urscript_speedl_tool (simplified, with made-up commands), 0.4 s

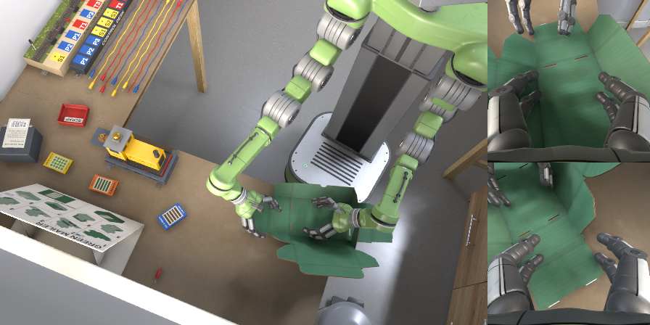R 105 1430 375, 60 74 -30, -54 9 -84, 87, tips 18 -51 146, 18 51 146, -18 51 147, -18 -52 146. L 263 1426 384, -73 66 18, 33 10 94, 91, tips 18 53 147, 18 -54 146, -18 -54 146, -18 56 146. Base. Camera 2281, 2 92 38, 100 -2 0

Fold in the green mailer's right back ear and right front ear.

right: speedl(in_tool([-0.054, -0.060, -0.043, -0.03, 0.03, 0.05]), a=5)
right: rq_move(80)
right: set_thumb([0.000, 0.000, 0.000])
right: set_index([0.000, 0.000, 0.000])
right: set_middle([0.000, 0.000, 0.000])
right: set_ring([0.000, 0.000, 0.000])
left: speedl(in_tool([0.001, 0.001, 0.000, 0.00, 0.00, 0.00]), a=5)
left: rq_move(71)
left: set_thumb([0.000, 0.000, 0.000])
left: set_index([0.000, 0.000, 0.000])
left: set_middle([0.000, 0.000, 0.000])
left: set_ring([0.000, -0.004, 0.000])
set_base([0.000, 0.000, 0.000])
